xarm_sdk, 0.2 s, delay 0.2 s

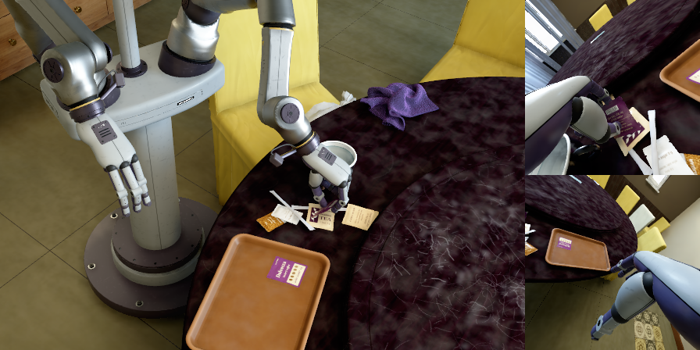R 558 -281 233, 0 0 -100, 100 9 0, 106, tips 16 -12 136, 28 115 137, 6 116 138, -18 116 134. L 686 152 41, 7 3 -100, -85 -52 -8, 0, tips 16 -37 135, 24 -66 136, 5 -32 79, -11 -28 71. Camera 1438 -583 1128, -58 42 -69, 56 83 3
right.set_servo_cartesian([558.2, -281.5, 232.8, -180.0, 0.0, 95.2])
right.set_gripper_position(850)
right.move_thumb(16.4, -12.2, 135.7)
right.move_index(28.4, 114.7, 137.3)
right.move_middle(5.5, 115.8, 137.9)
right.move_ring(-17.6, 115.8, 133.9)
left.set_servo_cartesian([685.7, 152.3, 40.7, -175.4, -0.5, -58.9])
left.set_gripper_position(0)
left.move_thumb(15.9, -37.0, 135.3)
left.move_index(23.8, -66.3, 136.2)
left.move_middle(5.5, -32.3, 79.0)
left.move_ring(-11.0, -28.0, 70.6)

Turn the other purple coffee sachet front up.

right.set_servo_cartesian([558.2, -281.6, 232.8, -180.0, 0.0, 95.2])
right.move_thumb(16.4, -12.1, 135.7)
left.set_servo_cartesian([683.3, 150.7, 50.1, -175.2, -0.5, -58.9])
left.move_thumb(16.0, -42.1, 134.0)
left.move_index(23.7, -61.3, 135.7)
left.move_middle(5.5, -32.2, 78.6)
left.move_ring(-10.9, -28.3, 70.2)
